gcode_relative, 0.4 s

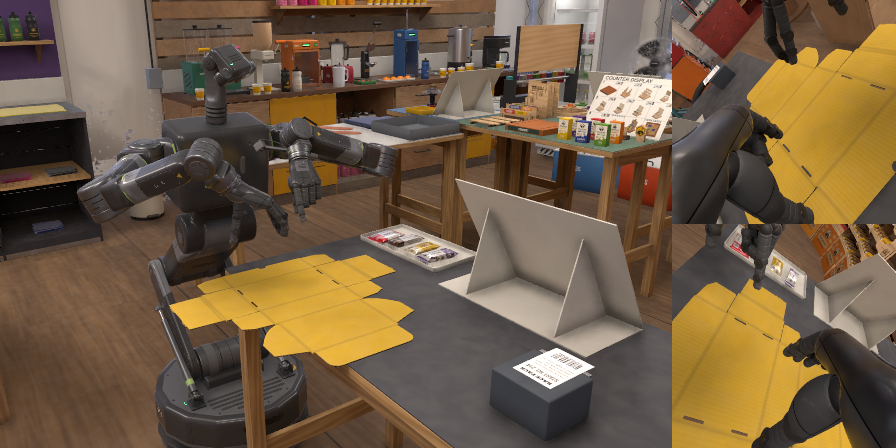R 563 -122 164, 0 4 -100, 15 99 4, 96, tips 15 -10 124, 21 102 125, 4 105 125, -13 105 122, -28 103 103. L 445 55 150, 8 -3 -100, -94 34 -9, 59, tips 15 4 124, 15 -96 126, 6 -43 75, -10 -40 67, -21 -39 60. Base. Camera 1794 -678 643, -80 50 -32, 53 84 -2

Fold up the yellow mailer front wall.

T1 G91 G1 X4.8 Y45.1 Z-70.1 A-1.0 B-0.2 C6.1 S96.0
T2 G91 G1 X-9.4 Y-22.6 Z-34.1 A0.0 B0.0 C0.0 S31.9
T2 M100 (thumb) 1.8 -13.7 -16.9
T2 M100 (index) 1.5 14.7 -16.7
